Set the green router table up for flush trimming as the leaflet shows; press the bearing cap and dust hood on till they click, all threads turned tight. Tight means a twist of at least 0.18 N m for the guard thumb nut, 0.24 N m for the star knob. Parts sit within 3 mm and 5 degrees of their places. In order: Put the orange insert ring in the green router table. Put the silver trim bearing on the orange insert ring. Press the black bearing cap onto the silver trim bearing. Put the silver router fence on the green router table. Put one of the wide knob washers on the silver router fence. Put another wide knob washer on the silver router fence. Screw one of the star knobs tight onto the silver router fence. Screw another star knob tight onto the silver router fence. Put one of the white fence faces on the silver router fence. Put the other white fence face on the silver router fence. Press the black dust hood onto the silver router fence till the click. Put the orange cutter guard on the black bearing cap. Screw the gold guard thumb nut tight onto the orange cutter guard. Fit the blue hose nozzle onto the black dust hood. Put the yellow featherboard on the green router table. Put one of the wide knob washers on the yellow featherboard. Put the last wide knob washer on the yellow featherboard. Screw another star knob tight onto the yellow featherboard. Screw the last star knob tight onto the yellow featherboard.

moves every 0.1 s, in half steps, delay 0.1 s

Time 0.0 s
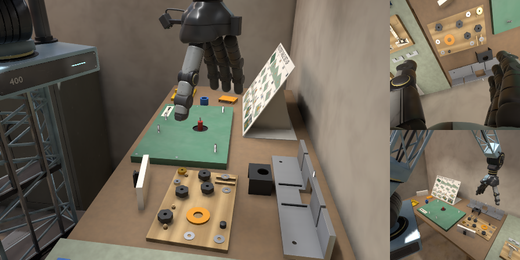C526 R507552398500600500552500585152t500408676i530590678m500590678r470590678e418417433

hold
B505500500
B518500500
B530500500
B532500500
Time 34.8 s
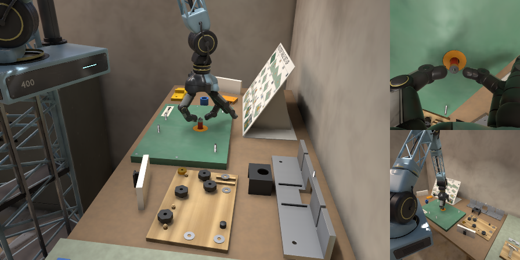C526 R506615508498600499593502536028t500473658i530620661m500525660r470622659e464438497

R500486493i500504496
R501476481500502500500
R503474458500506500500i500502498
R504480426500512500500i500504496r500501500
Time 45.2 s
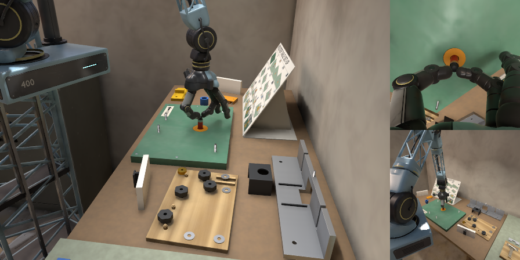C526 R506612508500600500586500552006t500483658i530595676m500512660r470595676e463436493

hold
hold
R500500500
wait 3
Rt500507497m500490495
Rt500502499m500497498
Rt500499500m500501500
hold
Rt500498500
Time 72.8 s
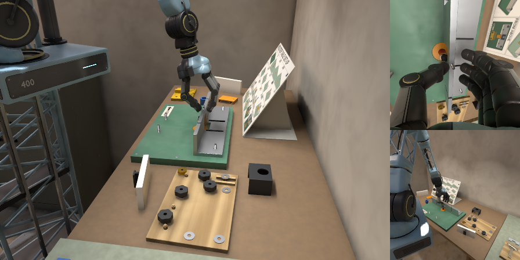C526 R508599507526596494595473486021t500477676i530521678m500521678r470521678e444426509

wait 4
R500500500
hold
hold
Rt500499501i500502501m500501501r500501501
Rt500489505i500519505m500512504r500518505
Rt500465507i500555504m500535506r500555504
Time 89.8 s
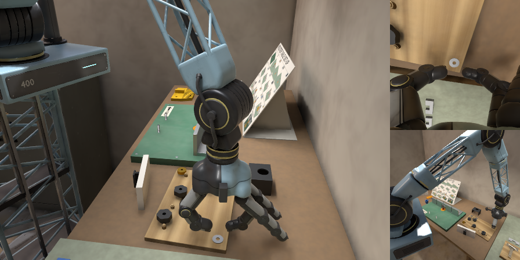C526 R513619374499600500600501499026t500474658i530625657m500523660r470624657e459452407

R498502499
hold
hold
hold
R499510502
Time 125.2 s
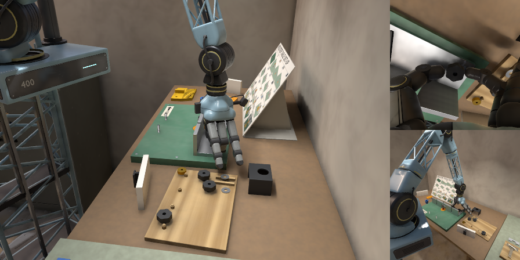C526 R516618465500600500526500404037t500469658i530623659m500529660r470624657e472443480

Rm500495500
Rt500505500
Rt500500499m500497499
Rt500506496i500500499m500487494r500495504
Rt500512493i500497503m500478488r500493506
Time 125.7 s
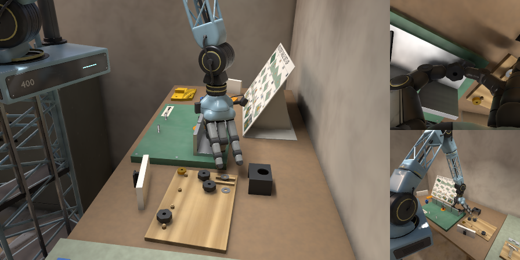C526 R516618464500600500526500404032t500471658i530621660m500526660r470624657e472443480

Rt500515492i500493505m500475486r500493506
Ri500493505r500492506
Rt500516493i500493505m500475487r500492506
R500498500500502500500i500492505r500492506
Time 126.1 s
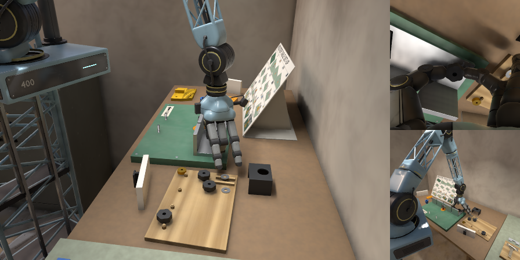C526 R516618464500600500526500404028t500473657i530613666m500524659r470615665e472443479

R498496499500514500500i500492505r500492505
R498496499500528500500i500492505r500492505
R498498499499536502500i500492505r500493504
R498498499499538502500r500492504
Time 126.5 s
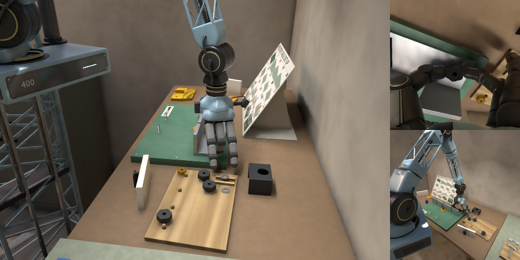C526 R516618464500600500514500401028t500473657i530604672m500524659r470606671e472443481

R498498499500538500500
R498498499500538500500r500494503
R497498498500532500500r500494502
R498498499500520500500
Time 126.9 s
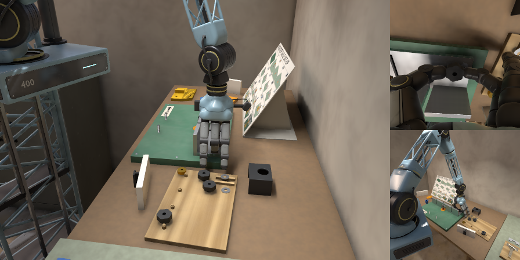C526 R516618464500600500487500401028t500473657i530600675m500524659r470598675e472444486

R498498499500514500500
R498498499500514500500
R498498499500514500500
R497498498500512500500
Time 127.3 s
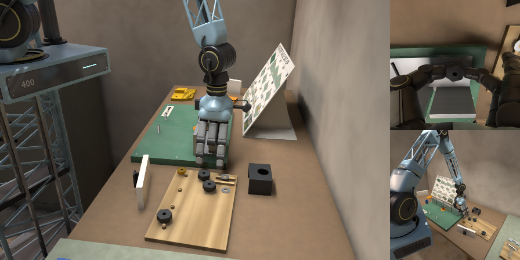C526 R516618464500600500476500403028t500473657i530600675m500524659r470594676e472444488

R497498498500514500500
R497498498500514500500
R497498498500514500500
R497498498500514500500
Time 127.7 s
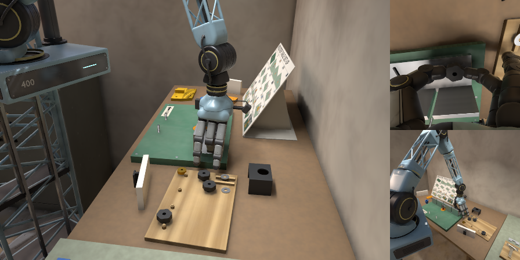C526 R516618464500600500468500405028t500473657i530600675m500524659r470594676e472445489

R497498498500514500500
R497498498501514498500
R497498498501514498500
R497498498500514500500
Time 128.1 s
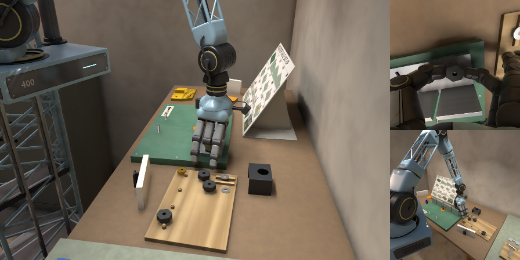C526 R516618464500600500459500409028t500473657i530600675m500524659r470594676e472445490

R497498498500514500500
R497498498500514500500
R498498496500514500500
R497498498500514500500
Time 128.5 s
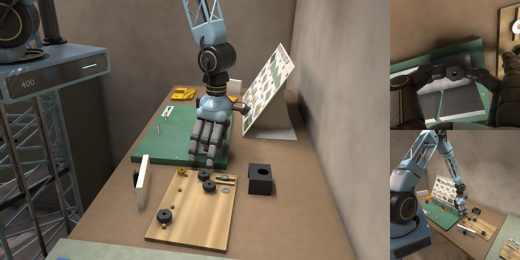C526 R516618464500600500451500413028t500473657i530600675m500524659r470594676e472445491

R500500500500498500500
hold
hold
hold
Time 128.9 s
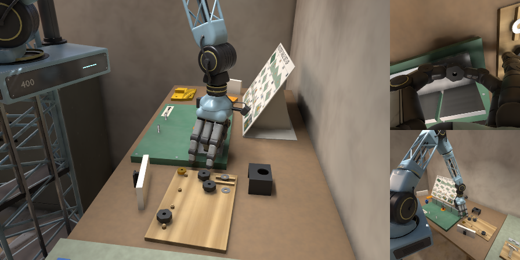C526 R516618465500600500451500413028t500473657i530600675m500524659r470594676e472445492

hold
R498498499500508500500
R498498499500512500500
R498498499500510500500
hold
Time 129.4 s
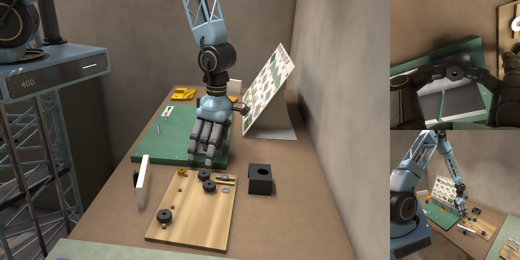C526 R516618465500600500448500415028t500473657i530600675m500524659r470594676e472445492

hold
Rt500512495m500481491
Rt500504498m500493497
Rt500499500m500499500
Rm500500499
R500500500m500500499
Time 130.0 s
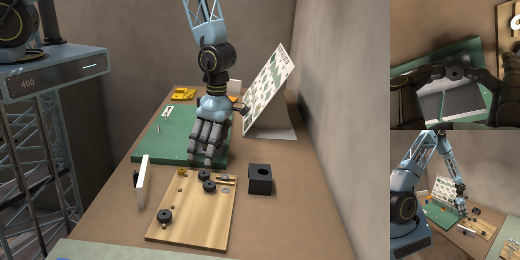C526 R516618464500600500447500415031t500471658i530600675m500525660r470594676e471445493

Rt500500499m500501500
Rt500497500i500503498m500503500r500504498
Rt500495500i500510494m500505500r500512494
Rt500494500i500514491m500506500r500516491
Rt500497500i500515490m500503500r500520488
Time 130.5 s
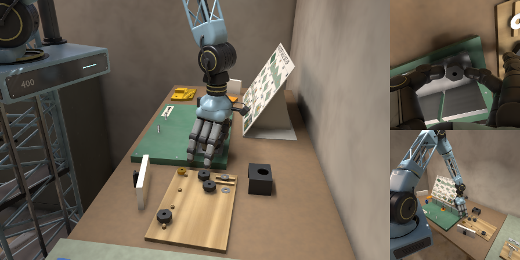C526 R516618464500600500446500416036t500469657i530602673m500528660r470598674e472445493

Rt500499500i500514490
Rt500501501i500511491r500510494
Ri500508493r500507495
R500496500r500507495
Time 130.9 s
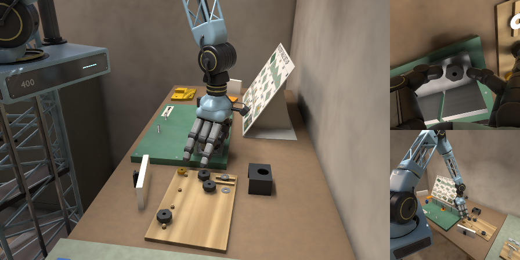C526 R516618464500600500446500416042t500466657i530621661m500532660r470618662e472446493

R498490499i500503497
R496474495500502500500
R494462484500504500500
R487460456500510500500i500503497
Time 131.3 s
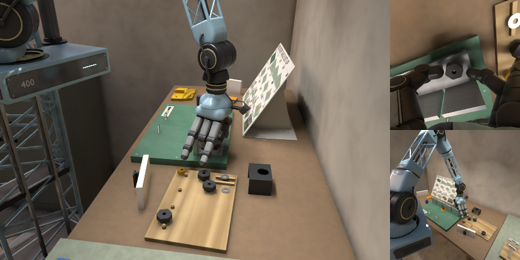C526 R516616464500600500446500416042t500467658i530619662m500532660r470624658e470444493

R477470426500516500500i500503497
R470484405500520500500i500503497
R466496399502520501500i500503497
R467512402502520501500
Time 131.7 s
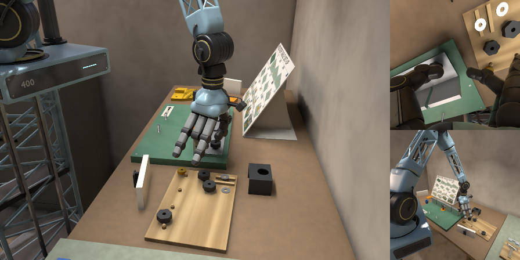C526 R512609450500600500437500422042t500467658i530617663m500532660r470624657e467439486

R471526410500518500500
R478536438500512500500
R489538467500508500500i500506495
R497526488
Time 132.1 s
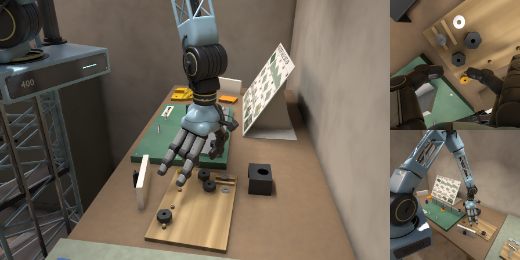C526 R507614432500600501428500431042t500467658i530616665m500532660r470624657e471441471

R499512494
R500502497498500499500i500505496
Ri500505496
Ri500505496
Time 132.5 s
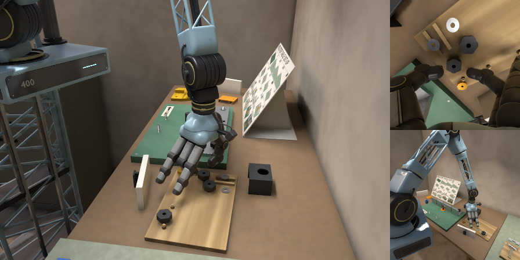C526 R506618430500600500427500432042t500467658i530619662m500532660r470624657e473444468

Ri500504496
R500502500i500503497m500499500
R499510502
R499520502
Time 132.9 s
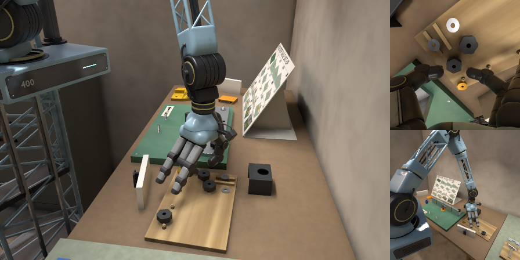C526 R506618431500600500427500432042t500467658i530623658m500532660r470624657e473444468

R500526503
R500528503500498500500
R500522500
R500512500
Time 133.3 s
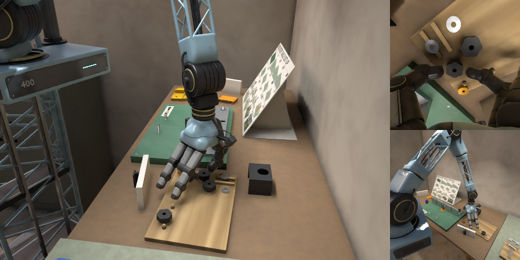C526 R506623431500600500427500431041t500467658i530624657m500531660r470624657e476447466

R500504500
hold
hold
hold
Rt500504500m500497500
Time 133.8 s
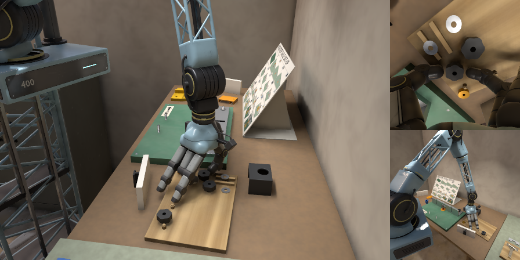C526 R506625431500600500427500431041t500467658i530624657m500531660r470624657e477448465

Rt500506500m500495500
hold
Rt500504500m500495500
Rt500499500m500499500
Rt500500498i500497503m500496498r500498502
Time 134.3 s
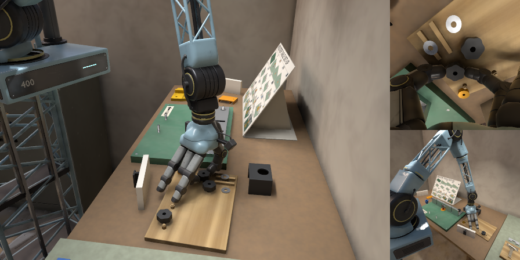C526 R506625431500600500427500431033t500471658i530624657m500527660r470624657e477448465

Rt500502498i500493506m500493497r500494505
Rt500504498r500493506
Rt500505499i500492506m500493498r500492506
Ri500492506m500493498r500492506
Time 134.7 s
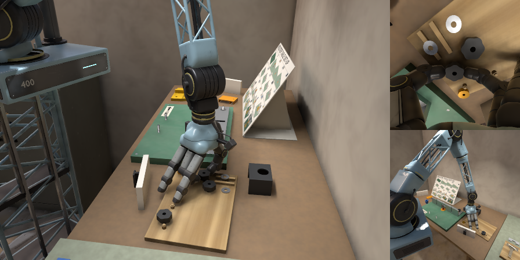C526 R506625431500600500427500431032t500471657i530619662m500525659r470620661e477448465

R500498500i500492506r500492506
R500494500t500505498i500492505r500492505
R500490500i500492505m500492497r500492505
R500484500i500492505r500492505
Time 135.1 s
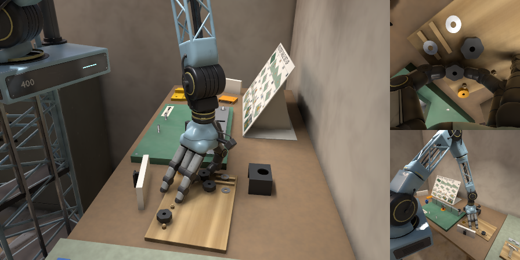C526 R506624431500600500427500431031t500471658i530612667m500525660r470612667e476448466

R502472501i500492505r500492505
R500456503500498500500i500492505r500492505
R502438514500488500500
R506418529500472500500
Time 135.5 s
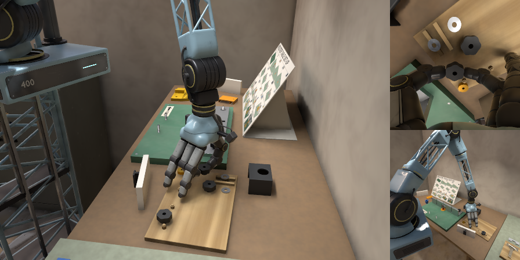C526 R506618431500600500428500431031t500471658i530602673m500525660r470602673e473444469

R511416547500454500500
R515428565499438502500
R520450576499428502500
R522466580499426502500
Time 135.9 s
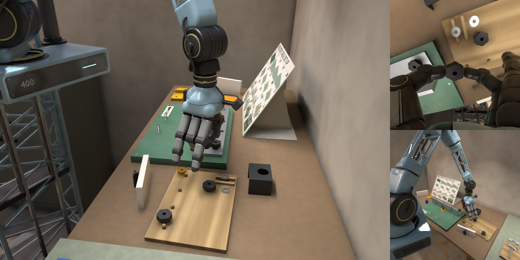C526 R508602441501600500453500412031t500471657i530599675m500525660r470599675e462432477

R521478577502426501500
R520486578502424501500
R518492577500426500500
R520496578500426500500
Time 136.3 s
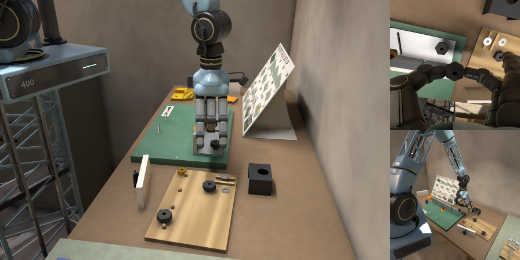C526 R512596457500600500506500400031t500471657i530599675m500525660r470599675e457428482

R520498578502426501500
R520500578502426501500
R520500578501426498500
R518500577501426498500
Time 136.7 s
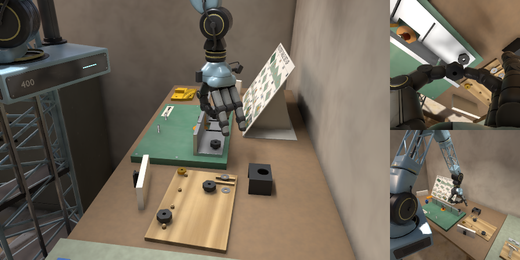C526 R516596474500600499558500419031t500471657i530599675m500525660r470599675e456428485

R518500577501428498500
R521500577502428501500e507508515
R518500577502426501500e509510514
R520500578500426500500e510510510
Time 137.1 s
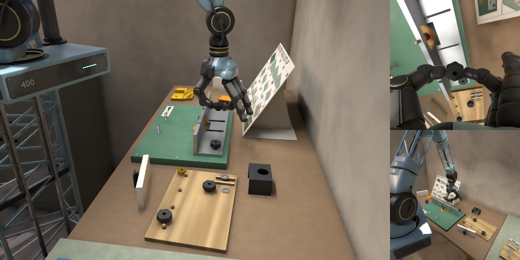C526 R520596491500600500592500461031t500471657i530599675m500525660r470599675e457429487

R518500577501426498500e513512507
R520498578501426498500e513514507
R520500578500426500500
R520502578500426500500
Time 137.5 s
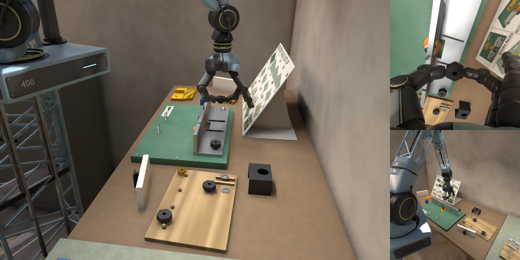C526 R524596508500600500599500515031t500471657i530599675m500525660r470599675e459432490

R518504577503426500500
R518506577503426500500
R518512577500426500500
R520516578500426500500
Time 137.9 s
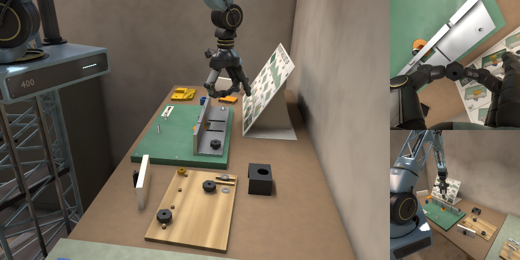C526 R528597524500600500576500565031t500471657i530599675m500525660r470599675e464436491

R518528577501428498500
R519544573501430498500
R514556559501444498500
R509560536501468498500
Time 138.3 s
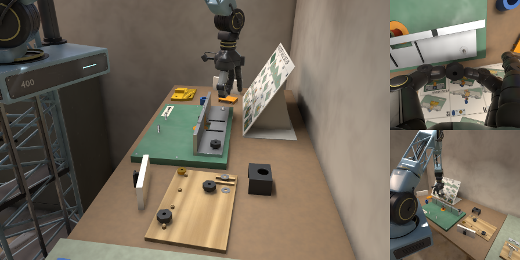C526 R531603541499600500531500595031t500471657i530599675m500525660r470599675e472446494

R502544514501488498500
R499520502
R500504500501500498500
hold
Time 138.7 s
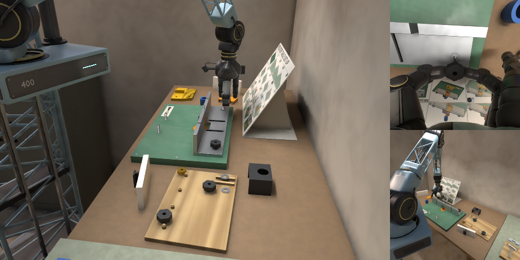C526 R532612546499600500516500599031t500471657i530599675m500525660r470599675e477454497

hold
hold
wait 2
R497498500
R494500501
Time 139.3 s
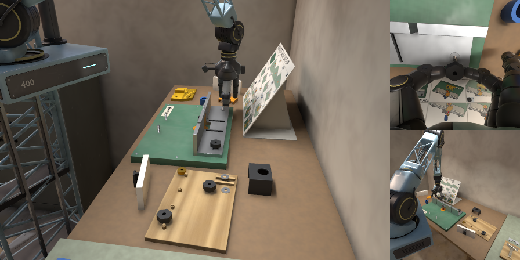C526 R533612546500600500516500599031t500471657i530599675m500525660r470599675e476454497

R492502501
R490504500
R490504500
R490506500
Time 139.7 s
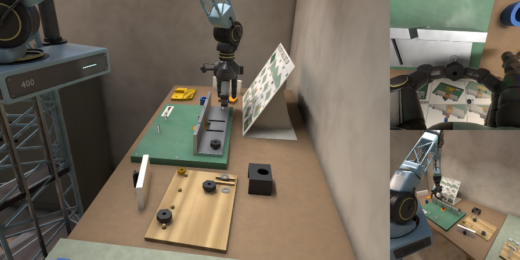C526 R531613546500600500516500599031t500471657i530599675m500525660r470599675e476453497

R493508500
R497510500
R500510500
R500510500
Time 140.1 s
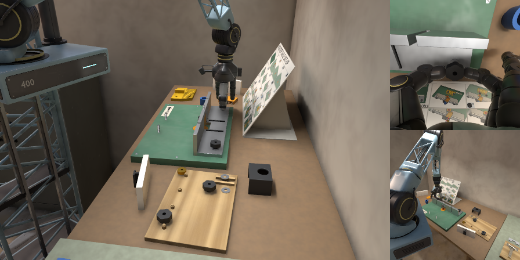C526 R530615546500600500516500599031t500471657i530599675m500525660r470599675e476454498

R500508500
R500510500
R500508500
hold
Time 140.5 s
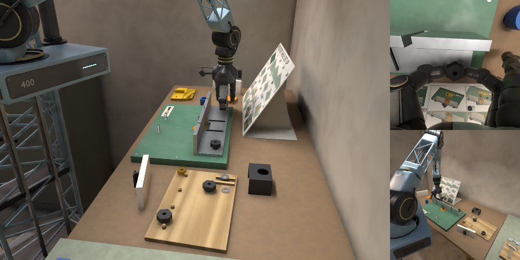C526 R530617546500600500516500599031t500471658i530599675m500525660r470599675e477455499

hold
Rt500503499i500499500m500493497r500500499
Rt500501500m500497499r500500499
Rt500499500i500501500m500501500r500501500
Ri500501500r500501500
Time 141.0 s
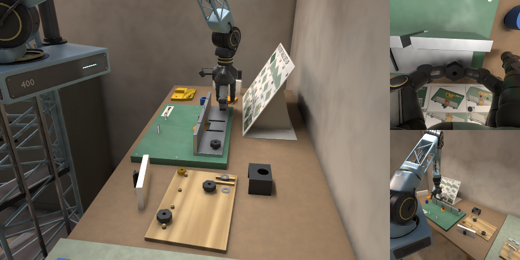C526 R530617546500600500516500599031t500471658i530598675m500525660r470598675e477455499

Rt500499500m500501500
Rt500499500m500501500
Rt500498500m500502500
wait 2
R500500507
R499500519i500510494r500510494
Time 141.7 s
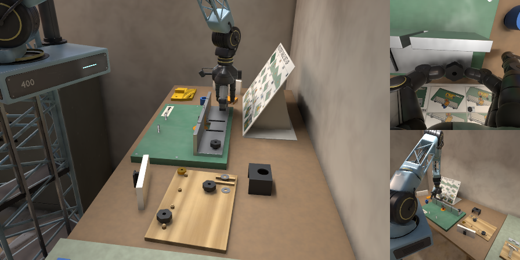C526 R530617546500600500516500599037t500468658i530599675m500528660r470599675e477456499

R481500526t500501500i500513492r500513492
R460500525
R459500495t500505499
R477500456t500506499
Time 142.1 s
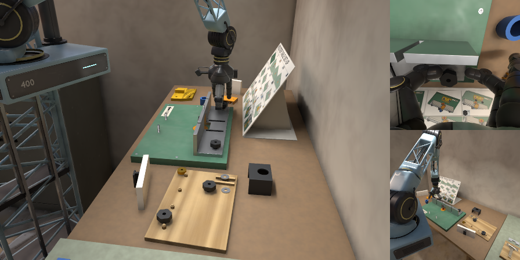C526 R525617550500600500516500599039t500466658i530611668m500529660r470611668e476455502

R513500451t500503499i500504497r500504497
R541500478t500501500i500508494r500508494
R556500491499500502500t500499500i500509493r500509493
R559502483i500506495
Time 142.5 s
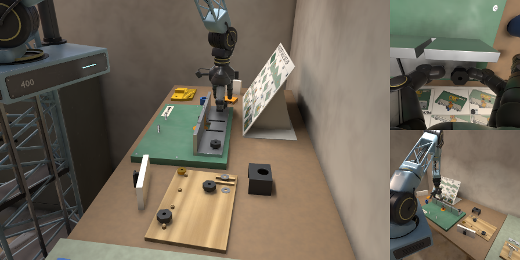C526 R528617544500600500515500599040t500470658i530617664m500533661r470616664e476454498

R543500509m500495498
R522500545m500494498
R487500549i500502498m500498500r500502498
R458500521i500503498m500500501r500503498
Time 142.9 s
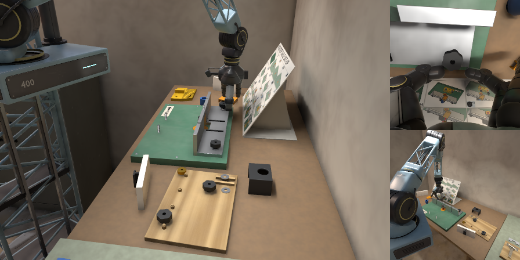C526 R536617548499600500516500599036t500469657i530621660m500528659r470621660e480459498

R441498510i500503498m500501501
R440500518t500503500
R455500497t500504499
R476500458t500505499
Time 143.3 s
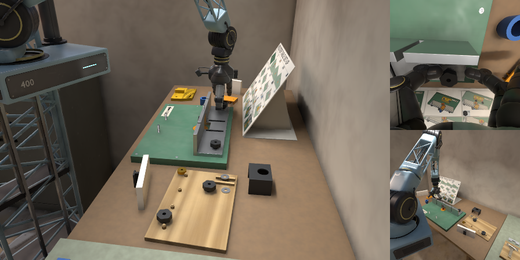C526 R525618550500600500516500599040t500466659i530623658m500529660r470624658e476455501

R512498449i500501499
R540500475t500501500i500502498r500501499
R556502491
R559502483
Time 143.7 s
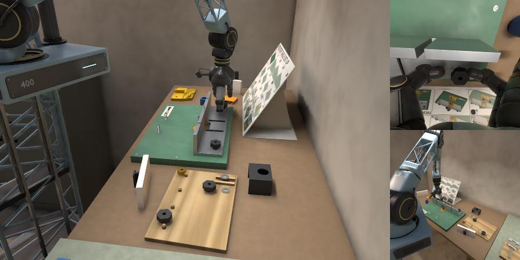C526 R528617544500600500515500599041t500469658i530622659m500533661r470624658e476454498

R544500507i500503497m500494498
R522500545m500494498
R485500551m500498499
R458500521m500501500
